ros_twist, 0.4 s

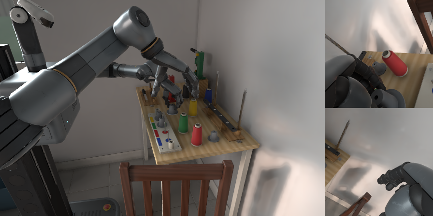R 514 -208 385, 0 1 -100, 100 0 0, 96, tips 17 -13 122, 29 106 123, 6 107 125, -18 107 121. L 570 129 160, 1 0 -100, -85 52 0, 22, tips 16 -27 123, 25 -67 125, 6 -65 124, -13 -42 57. Base. Camera 411 -766 628, 11 88 -47, 99 -13 -2

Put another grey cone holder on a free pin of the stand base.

right_twist: {linear: {x: 0.000, y: 0.000, z: 0.000}, angular: {x: 0.00, y: 0.00, z: 0.00}}
right_gripper: {position: 0.096}
right_thumb: {thumb_x: 0.000, thumb_y: 0.000, thumb_z: 0.000}
right_index: {index_x: 0.000, index_y: 0.000, index_z: 0.000}
right_middle: {middle_x: 0.000, middle_y: 0.000, middle_z: 0.000}
right_ring: {ring_x: 0.000, ring_y: 0.000, ring_z: 0.000}
left_twist: {linear: {x: -0.088, y: -0.028, z: -0.081}, angular: {x: 0.00, y: 0.01, z: -0.11}}
left_gripper: {position: 0.008}
left_thumb: {thumb_x: 0.000, thumb_y: 0.000, thumb_z: 0.000}
left_index: {index_x: 0.000, index_y: 0.000, index_z: 0.000}
left_middle: {middle_x: 0.000, middle_y: 0.000, middle_z: 0.000}
left_ring: {ring_x: 0.000, ring_y: 0.000, ring_z: 0.000}
cmd_vel: {linear: {x: 0.000, y: 0.000}, angular: {z: 0.000}}
